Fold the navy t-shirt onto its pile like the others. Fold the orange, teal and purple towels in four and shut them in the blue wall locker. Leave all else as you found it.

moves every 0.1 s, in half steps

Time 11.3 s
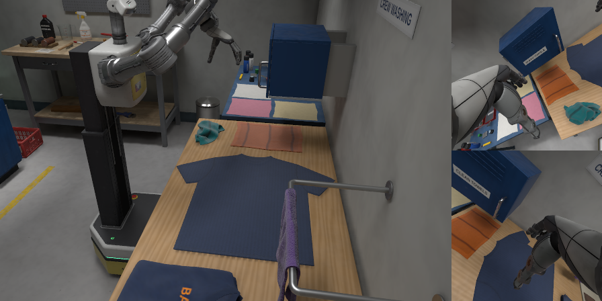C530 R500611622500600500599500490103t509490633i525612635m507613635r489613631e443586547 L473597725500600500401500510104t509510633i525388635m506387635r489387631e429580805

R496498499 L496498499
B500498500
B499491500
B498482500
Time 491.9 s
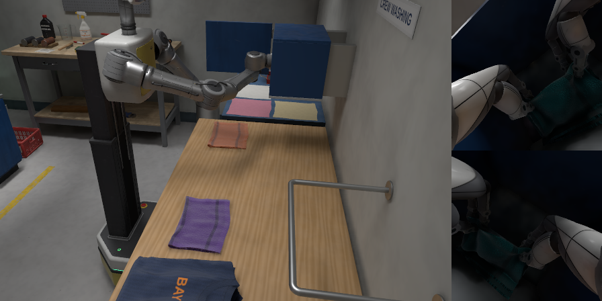C530 R591634670576565506565424501002t516537634i526554636m505556636r489548629e485639596 L593635701593535486466594509003t516464634i525446636m508443638r489448632e466686725

R470520497500500506500t504535485 L467518502502498507500t504467486
R470522495500500508500t504535485 L469520500502500507500t504467486
R470522495498500508500t504535485 L469522500500500506500t504467486
R470522497498500508500t504535484 L470524503500500506500t504467486
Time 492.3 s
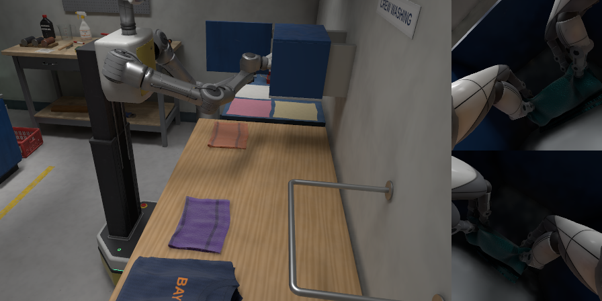C530 R585639670573568507568427502002t516537634i526554636m505556636r489548629e484643594 L587640701591539487462592509003t516464634i525446636m508444637r489448631e461689728

R470524495500502506500t504535484 L471522501502500507500t504467486
R470522495500502506500t504535484 L469522500502500507500t504467486
R470522495498500508500t504535484 L468522502500498506500t504467486
R472522497498500508500t504535484e496510493 L468520502500498506500t504467486e479506519
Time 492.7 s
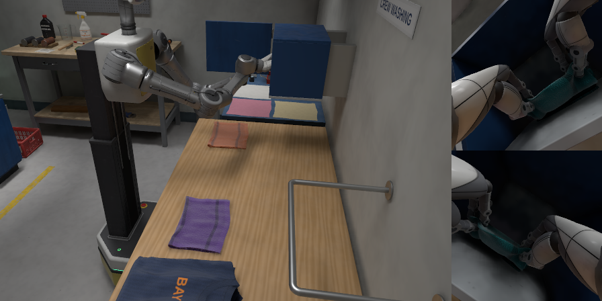C530 R579644670569572506572430502002t516537634i526554636m505556636r489547629e482648592 L581645701589543487458590509003t516464634i525447636m508444637r489448631e455691731

R470522495500500506500t504535484 L471522501502500507500t504467486e478504523
R470522497500500506500t504535484 L470522503502500507500t504467486
R470522495498502508500t504535484 L468522502502500507500t504467486
R472518495498502508500t504535484 L471518501500500506500t504467486
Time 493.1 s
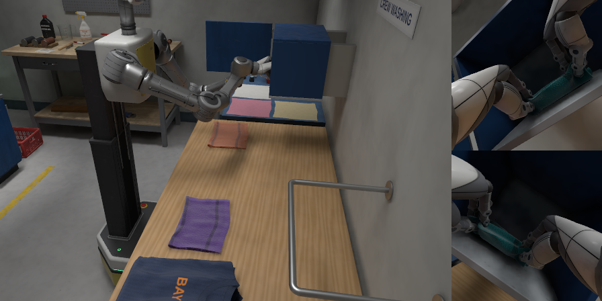C530 R573649670566575506575434502002t516537634i526554636m505556636r489547629e481651591 L575650702587547488454588511003t516464634i525447635m508444637r489448631e450693735

R474516496t504535484 L475514502500500506500t504467486
R483512496499500504500t504535485 L481510501t504467485
R489508495t504535484 L487506501t504467485
Rt504535484 L494504500t504467485
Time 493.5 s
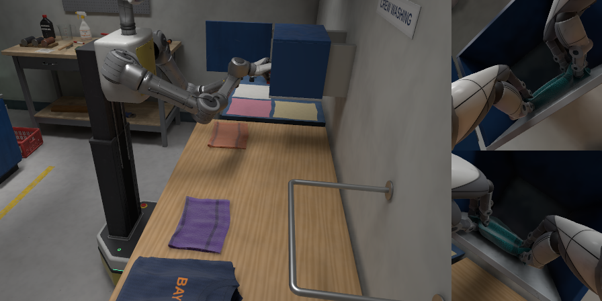C530 R570651671565576506576435502002t516537634i526554636m505556636r489547629e480653590 L572651702586549488452587511003t516464634i525447635m508444637r489448631e446694736

Rt504535484 Lt504467486
Rt504535484 Lt504467486
Rt504535484 Lt504467486
Rt504533486i494479490 Lt504468486i494520490r500504498
R500500494t502524491i496488495m501496496r500506501 L498498501t502476492i497511495m498507495r500498499
R500498494t500506497i499506499m501509499r500515502 Lt500494498i500492501m499493498r500485501
R500496494t499492500i500516501m501516499r500520502 L500496500t499507500i500482500m499488499r500482500
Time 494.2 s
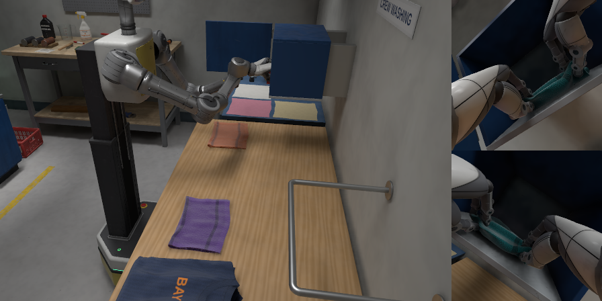C530 R570651671565576506576435502006t517538634i525559636m506562635r489557631e480653590 L572652702586549488452587511007t516463633i525441636m507437637r489439632e446694736

R501496494t498489500i500518499m500516500r500521502 L500494500t498510500i500482500m499485498r500485500
R501494496t498487501i500516499m500513500r500513500 L500494500t498512501i499483498m499488498r500490499
Rt499495500i500508499m500504500 L499494498t499505500i499493499m500494499
R496494499t500499500i500501500 L499494498t500501500i500499500m500499500
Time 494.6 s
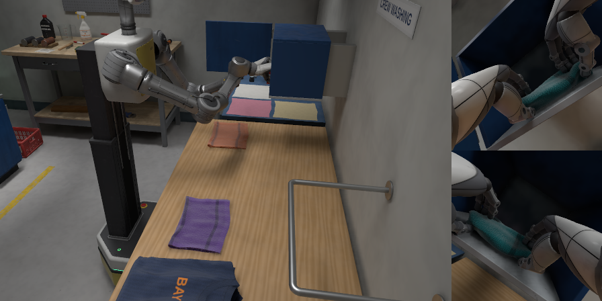C530 R571651670564576506576435502033t515526634i525576635m507576635r489574631e480653590 L572651702586549488452587511033t515474634i525424635m507425635r489426631e447693737

R497494497t500501500m500498500 L499494498t500499500i500502501
R499492498t500501500i500498500 L499494498t501494500i500499500m500499500r500502500
Rt500505500r500498500 L499494498t501490499i500501500m500501500
Rt501508498i500498499m500499499r500496500 Lt501487498i500503499
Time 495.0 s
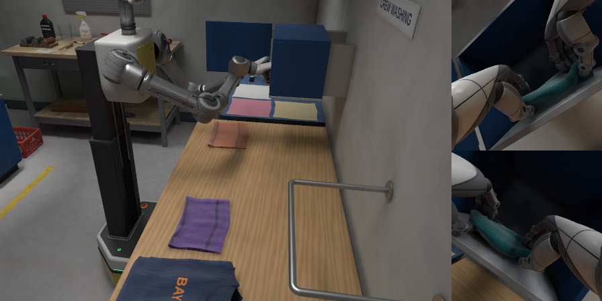C530 R571650670564576506576435502028t515529634i525574635m507574635r489573631e480652590 L572650702586549488452587511025t516467634i525425635m507425635r489427631e448693737

Rt501507499 Lt500492498i500503499m500502499r500502500
Rt500503499m500499500r500497500 Lt500497500m500502500r500502500
Lt499501500r500502500
Rt499498501i500501501 Lt499503501i500499501
Lr500501500
Lt499502501i500499501
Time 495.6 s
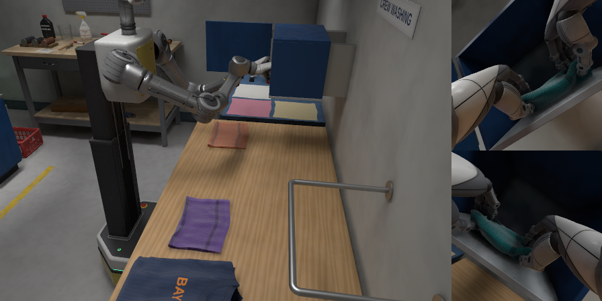C530 R571650670564576506576435502024t516532634i525573635m507573635r489569631e480652590 L572650702586549488452587511022t516465634i525426635m506427635r489430631e448693737

Rm500499500r500499500 Lr500501500
R497496497i500499500 L497496497r500502500
R497496495 L495496495
Rr500499500
hold
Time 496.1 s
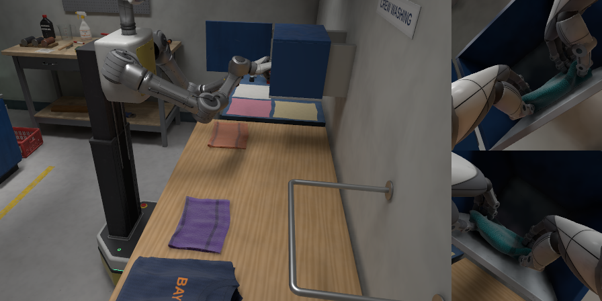C530 R571650670564576506576435502024t515532634i525572635m506572635r489568631e480652590 L572650702586549488452587511024t516466634i525426636m506427635r489432631e448693737

hold
R499496498 L499494498
R500494498t499496500i500503500m500503500r500504501 L500492498t499504500i500498500m500498500r500496501
R500492498t498490500i500508500m500509500r500512501 L500490498t498511500i500493500m500492500r500488501
R500492498t498486500i500511500m500512500r500515500 L499490498t498515500i500490500m500489500
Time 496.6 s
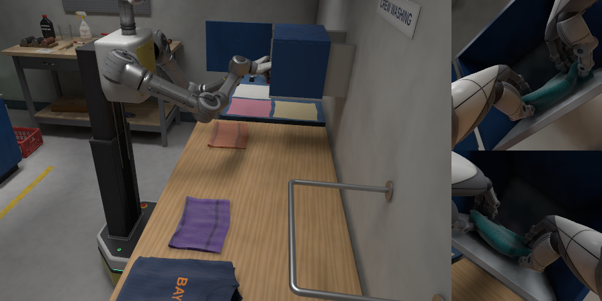C530 R571649670564576506576435502031t515528634i525576635m507575635r489572632e480652590 L573649702586549488452587511030t515471634i525423636m507425635r489427632e448693737

R500492498i500509500r500513500 L497490497t498513500m500491500r500489500
R500490498 L499490498m500495500r500493499
R500490498 L499490498
R500492498 L499490498
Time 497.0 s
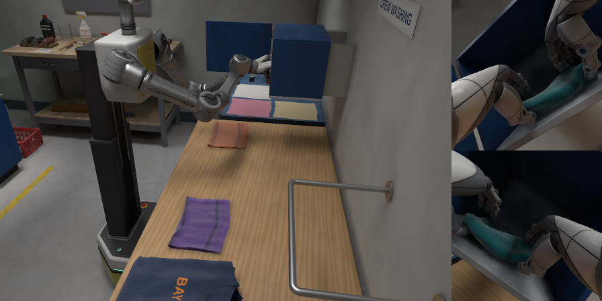C530 R572648670564576506576435502051t513517634i525584635m507584635r489585632e481651591 L573647701586549488452587511051t513483634i525416636m507416635r489416631e449692737

R494494499 L495492497r500499500
R488494499 L490494498
R482490499e503496497 L482492499
R474486498 L475488500
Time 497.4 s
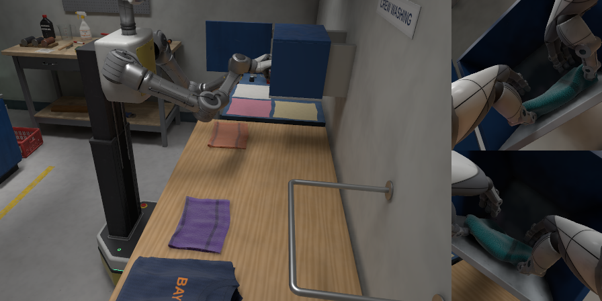C530 R571647670564576506576435502051t513517634i525585635m507584635r489585632e481651590 L571646702586549488452587511052t513484634i525416636m507415635r489415631e449692738

R467482500 L471484501
R461482499 L465482499t500499500
R457478498 L461478499
R455474497 L457476498
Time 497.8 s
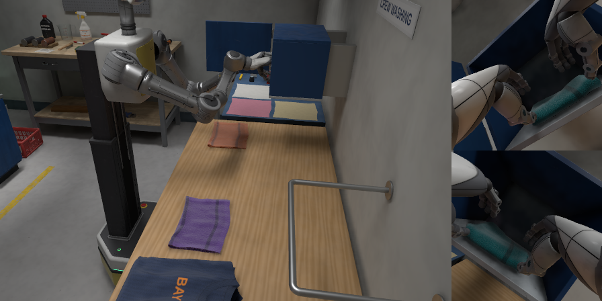C530 R563643670564576506576435502051t513517634i525585635m507584635r489585632e480652589 L565643702586549488452587511052t513483634i525416636m507415635r489415631e446692741

R454470493e501496494 L454470493
R453468488e502496490 L453468488
R457466483e501496488 L457466483
R462466480502498500500e502496484 L460466480500498500500
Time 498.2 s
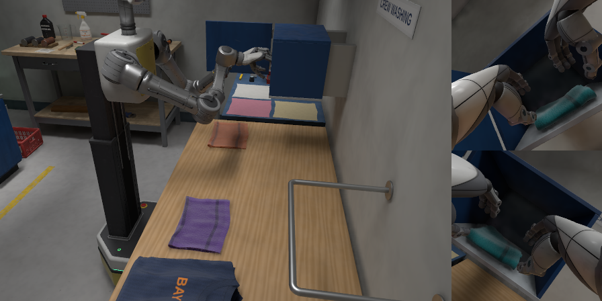C530 R554637668565576506576435502051t513517634i525585635m507584635r489585632e480652587 L555637700586549488452587511051t513483634i525416636m507415635r489415631e444691743

R466466473500496500500 L464464472
R467468467500496502500 L468466465502498500500
R469466459500496502500e503490462 L469466459502498500500
R472466456500494500500e506482452 L470464455500498500500
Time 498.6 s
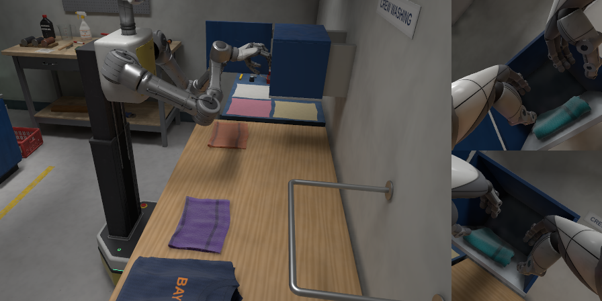C530 R547630662564576508576436504051t513517634i525585635m507584635r489585632e481651580 L549630694586549490451587510051t513483634i525416636m507415635r489415631e448691740

R476468455e503484453 L474468454500498500500
R480472458500496500500 L480472456500498500500
R485478467 L487478468
R491486479 L492486482e521492489
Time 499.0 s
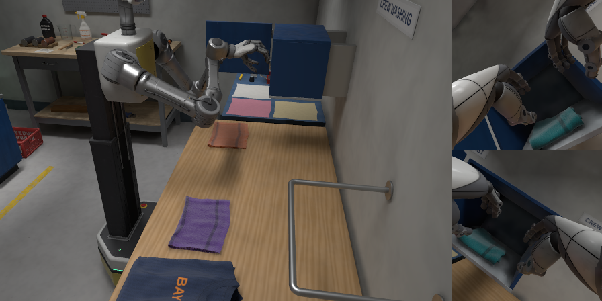C530 R543624653564576511576435507051t513517634i525585635m507584635r489585632e481649572 L545624685586549491451587509051t513483634i525416636m507415635r489415631e455691733

L494494490e513494499
L497496497500500500500e504498499
Le502498499
R497498497
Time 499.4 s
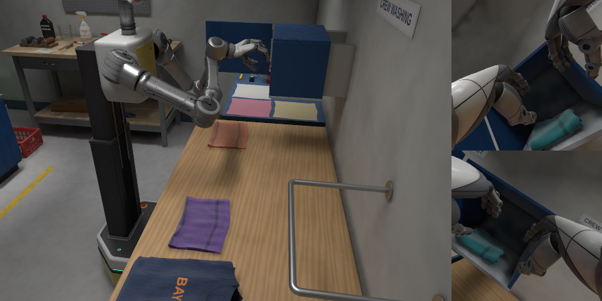C530 R543624653564576510576435507051t513517634i525585635m507584635r489585632e481648572 L545624684586550491451587509051t513483634i525416636m507415635r489415631e457690733

hold
L497498497
Le498506483
Le493518453
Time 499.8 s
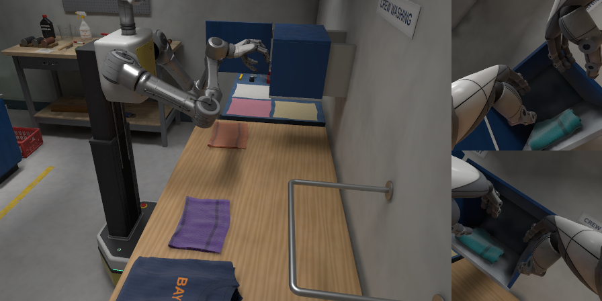C530 R543624653564576510576436507051t513517634i525585635m507584635r489585632e481648571 L545624684586550491451587509051t513483634i525416636m507415635r489415631e456691732

Le490526432
Le490524423
Le490520425
hold
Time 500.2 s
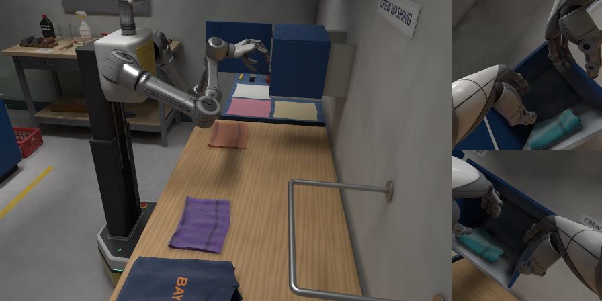C530 R543624652564576510576436507051t513517634i525585635m507584635r489585632e481648571 L545624684586550491451587509051t513483634i525416636m507415635r489415631e454696717

hold
hold
Le500500492
Le498504475
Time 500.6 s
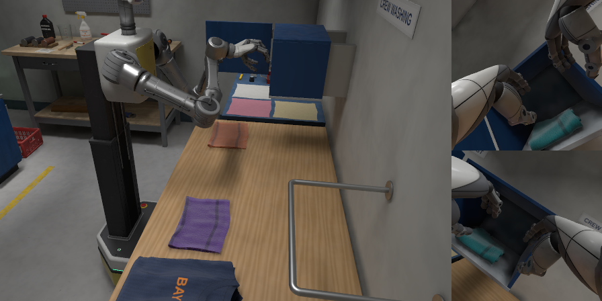C530 R543624653564576510576435507051t513517634i525585635m507584635r489585632e481648571 L545624684586550491451587509051t513483634i525416636m507415635r489415631e454696715

Le497506464
hold
hold
hold
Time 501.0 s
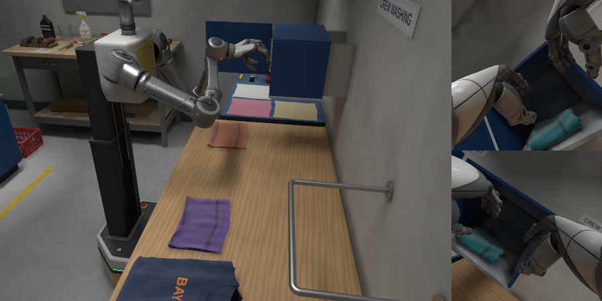C530 R543624652564576510576435507051t513517634i525585635m507584635r489585632e481648571 L544624684586550491451587509051t513483634i525416636m507415635r489415631e453697710

L504500501501500504500t500498500i500501500m500501500r500501500
L512502503501500511500t501495500i500505500m500504500r500504500e524484527
L523506508502500517500t501492500i500508500m500508500r500508500e541472550
L534512513502502525500t502490500i500511500m500510500r500510500e552464548
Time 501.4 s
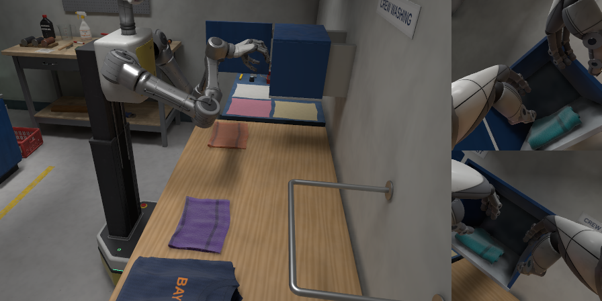C530 R543624652564576510576435507051t513517634i525585635m507584635r489585632e481648571 L547625685583556491445583510043t514479634i525420636m507419635r489419631e458694716

L542516515502502533500t502490500i500506500m500511500r500511500
L544520513503502538500t501496500i500506500m500505500r500505500
L543524509505504538500t501496500i500504500m500504500r500504500
L538524505505504538500t500495499i500505499m500501500
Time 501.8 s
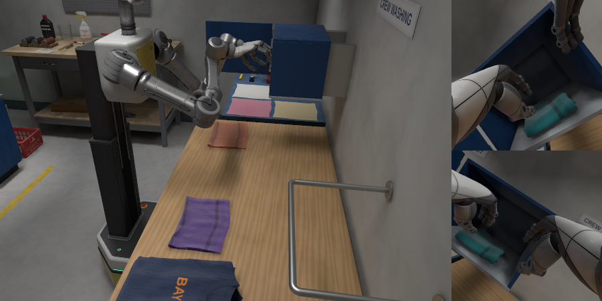C530 R543624653564576510576435507051t513517634i525585635m507584635r489585632e481649571 L557631688565576491425565513025t515470634i525429636m507429635r489428631e470684721

L535526501503502538500t500499500i500502500r500501500
L533530498503500538500t500499500m500501500
L531532493505498538500t500501500i500499500
L525534490507496539500
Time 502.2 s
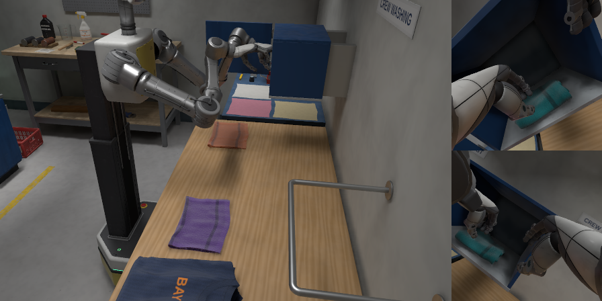C530 R543624653564576510576435507051t513517634i525585635m507584635r489585632e481649572 L564639688540591493410541515021t515468634i525431636m506430635r489430631e480676720

L519534488506496534500
L515532489505498528500
L509522490503500519500
L504512493503500513500
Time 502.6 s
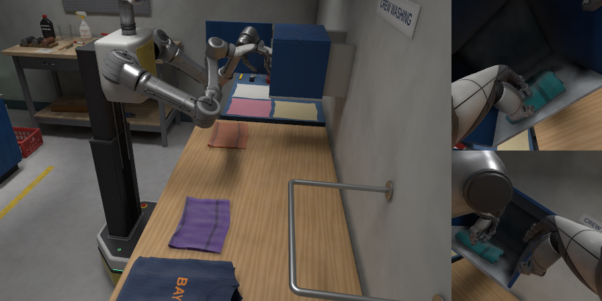C530 R543624653564576510576435507051t513517634i525585635m507584635r489585632e481648572 L567646687519598497403520514022t515468634i525430635m506430635r489429631e486670717

L501504496
hold
hold
hold
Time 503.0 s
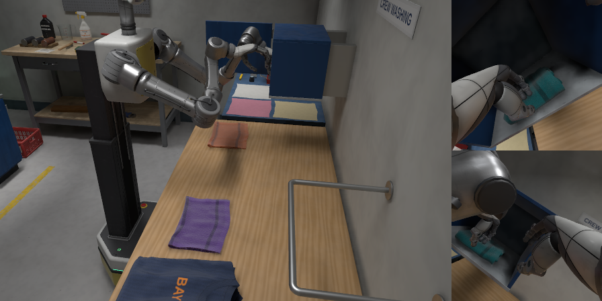C530 R543624653564576510576435507051t513517634i525585635m507584635r489585632e481648572 L567647686517599498403517514022t515468634i525430635m506430635r489429631e486669717

L499506498500500502500
L501514496
L501518496501500502500
L500518498
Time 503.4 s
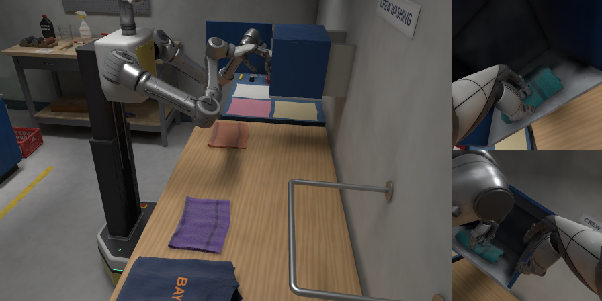C530 R543624653564576510576436507051t513517634i525585635m507584635r489585632e481648572 L568651686515599498402515514022t515468634i525430635m506431635r489429631e486670717

L498518500
L496518499
L496516499
L496514499
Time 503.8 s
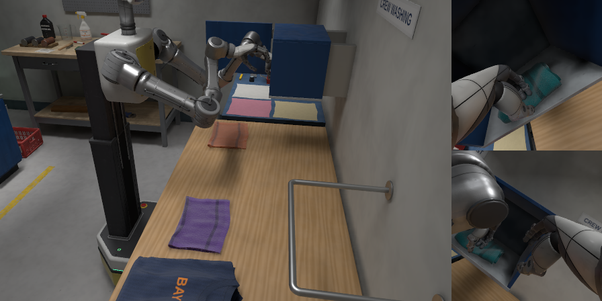C530 R543624653564576510576435507051t513517634i525585635m507584635r489585632e481648572 L568653686516599498402516514022t515468634i525430635m506430635r489429631e484672717

R499498498 L494514499r500501500
L492514500
L487512501i500502500
L484512500t500497500r500503500
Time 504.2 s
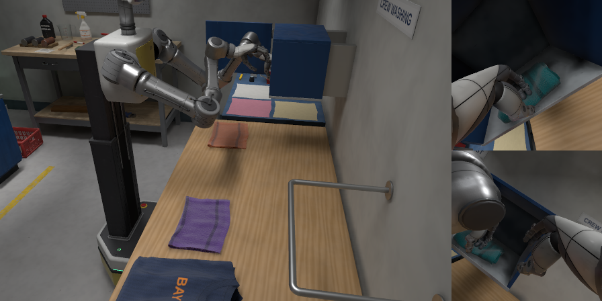C530 R543624652564576510576435507051t513517634i525585635m507584635r489585632e481648571 L566653686517599498403517514023t515468634i525428635m506430635r489429631e483673717

L481512501t500493499i499504499m500502500r500505500
L479512503t500493499i499505499r500505500
L479512503t500495499r500504500
L479512503t500499499r500503500
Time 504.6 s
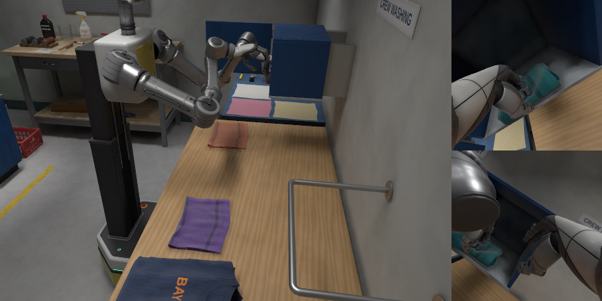C530 R543624652564576510576435507051t513517634i525585635m507584635r489585632e481648571 L563654687517599498403517514015t517462633i525430635m506431635r489433632e481675718

L479512503t499501500i500503500r500503500
L481512503t499503501i500502500
L483512502
L485512502t499502501i500502500
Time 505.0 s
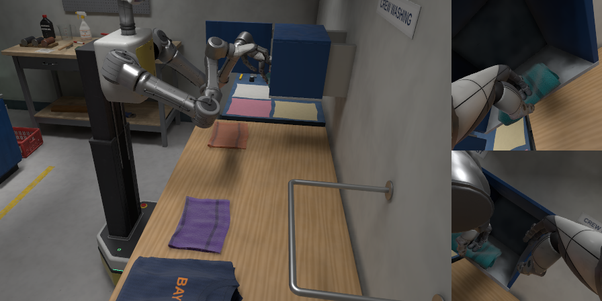C530 R543624652564576510576435507051t513517634i525585635m507584635r489585632e481648571 L559653687517599498403517515018t516465634i525430636m506431635r489434632e480676718

L489512501
Lr500503499
hold
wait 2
R497502487500498500500
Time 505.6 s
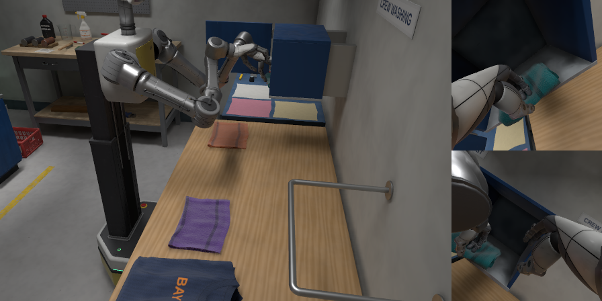C530 R543624652564576510576435507051t513517634i525585635m507584635r489585632e481648571 L559653687517599498403517514019t516465634i525429636m506431635r489436631e479677719

R493508471498498500500
R486520447
R481532427498498500500e467526426
R480542417496498501500
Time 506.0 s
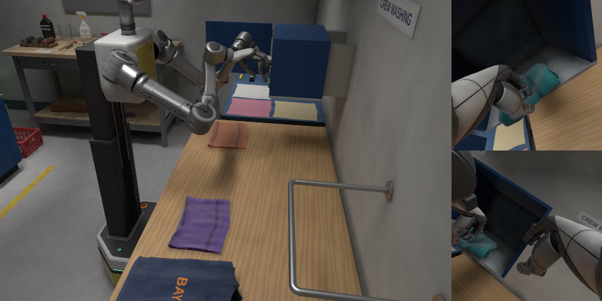C530 R540628642564576510576435509051t513517634i525585635m507584635r489585632e476653561 L559653687517599498403517515019t516465634i525429636m506431635r489436631e480677718

R483550413496498501500
R487558418498498501500
R490564423498498501500e432532417
R494570426499496504500e429528420
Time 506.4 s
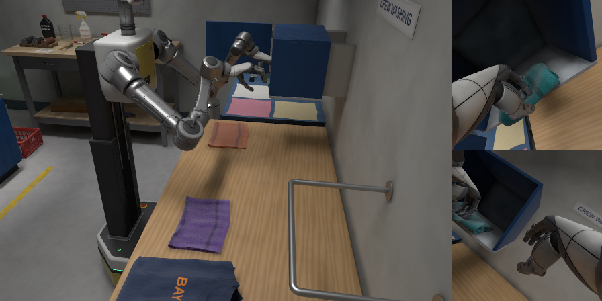C530 R538640625563577509576436512051t513517634i525585635m507584635r489585632e464660543 L559653687517599498402517514019t516465634i525429636m506431635r489436631e479677719

R493576430499496504500e425530430
R495578439499498504500e428530443
R498574450e436524457
R500558467500498502500
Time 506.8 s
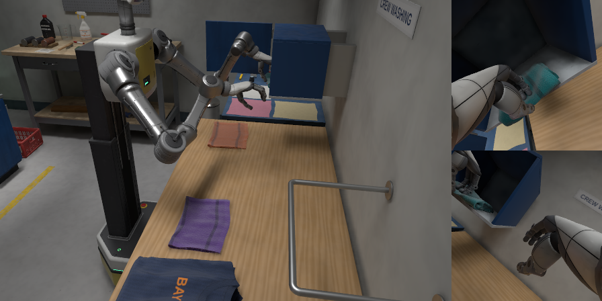C530 R537656611561578510577438513051t513517634i525585635m507584635r489585632e448666530 L559653687517599498402517514019t516465634i525429636m506431635r489436631e479677719

R499536481
R500516492
hold
hold
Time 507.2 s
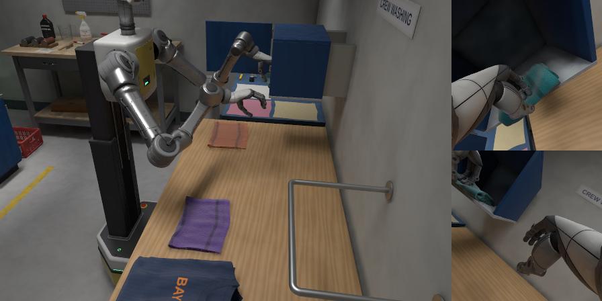C530 R537662608561579511577438514051t513517634i525585635m507584635r489585632e444668528 L559653687517599498402517514019t516465634i525429636m506431635r489436631e479676719

hold
Lm500501501
hold
R499498504
R501500504
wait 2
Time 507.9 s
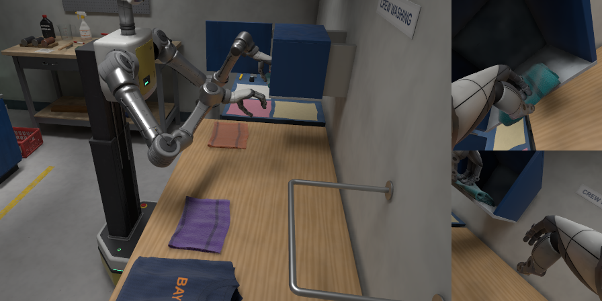C530 R537662609561579511577438514051t513517634i525585635m507584635r489585632e444668528 L559653687517599498402517514019t516465634i525430636m506432635r489436631e479676719

R498498501
Rt500499500m500501500
Rt499496500i500504500m500504500r500504500 L494500500500500502500t499505500i500498500m500496501r500495501
R500498502t499493500i500507500m500507500r500507500 L489486501500500500500t497515500i500488500m500485501r500485501
R498496508 L484474504499500496500t496522500i500480500m500485501r500480501
R496490517500502500500 L479464509497500489500t497519499i500481499m500480499r500478499
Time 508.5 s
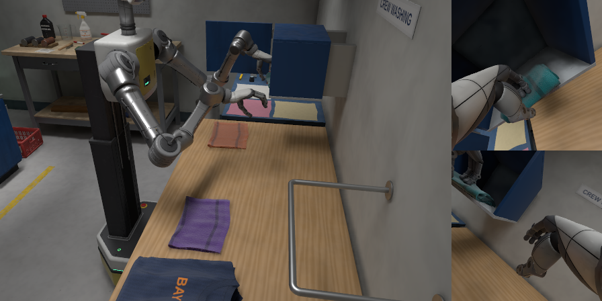C530 R537661609561579511578438514063t512511634i525591635m507590635r489591632e445668529 L557651688518598498403518514043t514479635i525418636m506420636r489423632e480676719

R496484534500506498500 L473472516493502478500i500489499m500487499
R496478550500508498500 L473488524489504468500i500497499m500493499r500492499
R498476565500508498500e549508566 L475500533488504464500
R501478577500510498500e553506577 L478504538488506464500i500501500
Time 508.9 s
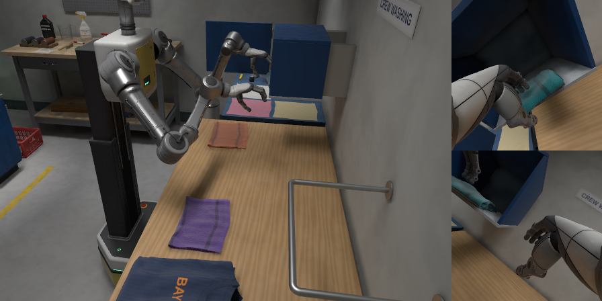C530 R537658619562578508577438510064t512510634i525591635m507591635r489592632e452670539 L553647692538592491409539514065t512490634i525408635m506408635r489408631e470684723

R505482580501510496500e549506584 L483504537489506462500
R507486580503508497500e543504585 L487504534489504462500
R507488578503506497500e537504583 L491506529489500462500
R510488577503506497500e534500585 L494510523489496462500
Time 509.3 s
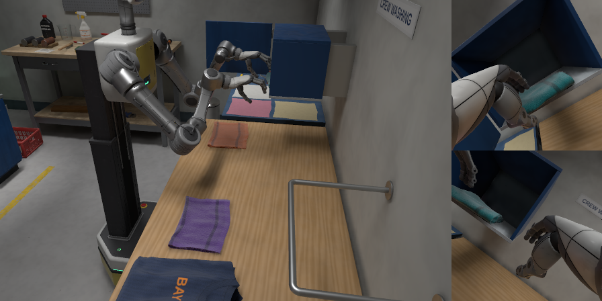C530 R539654636564577506577436504065t512510634i525591635m507591635r489592632e462672558 L552647699561577483423563513066t512490634i525409635m506408635r489408631e453694726

R510490577503508497500e530496584 L499518520489494462500
R510490577505508497500e527492583 L504522517486494464500
R514492578505508497500e523490582 L504524516488494466500e429528470
R518494575505510497500e520488583 L505526512491494469500e442520485
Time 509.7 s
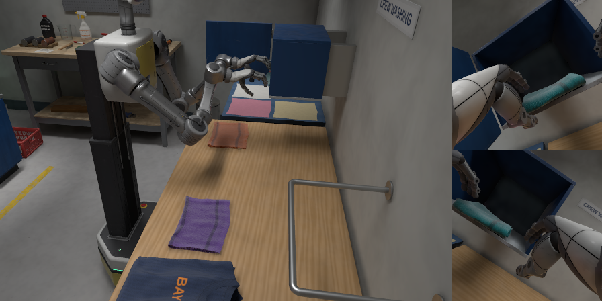C530 R542653653566575504575434497065t512510634i525591635m507591635r489592632e468670576 L553651703579558480442581503065t512490634i525409635m506408635r489408631e436702720

R523492574507510498500e518484585 L504520507493496478500e460512494
R525492572507510498500e516480582 L503512503495498486500e480506497
R525494564505510497500e517472570 L500504498498498493500e492502498
R524494553504508499500e526458552
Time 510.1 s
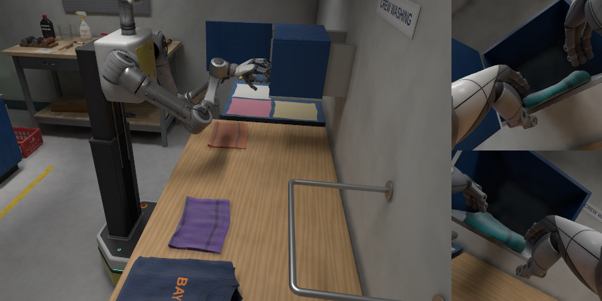C530 R548652669567574501574434489065t512510634i525591635m507591635r489592632e472666593 L554653705586547480452587499065t512490634i525409635m506408635r489408631e430704720

R517496537504506499500e526456529 L499498498500500498500
R511496521e519468515 L499498498
R504496509e508484508
Re503494503
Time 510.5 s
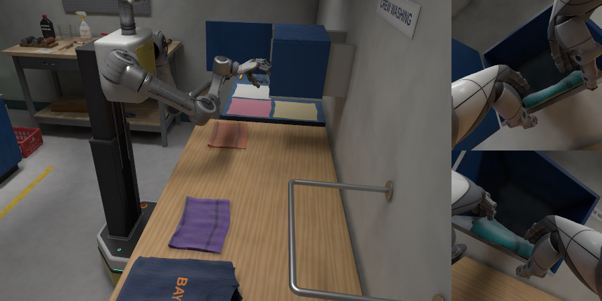C530 R551651675567574500573434485065t512510634i525591635m507591635r489592632e475659598 L555654704586547480452588499065t512490634i525409635m506408635r489408631e430704720

hold
L496498499
hold
hold
R497498497
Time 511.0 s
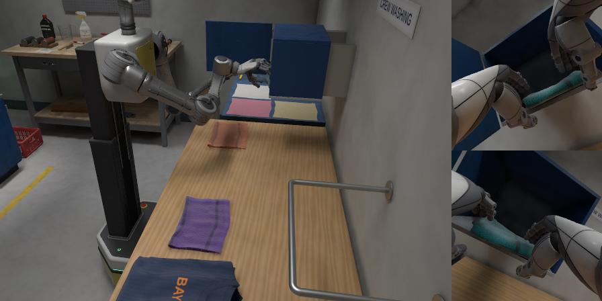C530 R551651675567574501573434486065t512510634i525591635m507591635r489592632e476659598 L554654704586547480452588499065t512490634i525409635m506408635r489408631e429704720

R495498495
hold
hold
hold
R503498497 L501498496
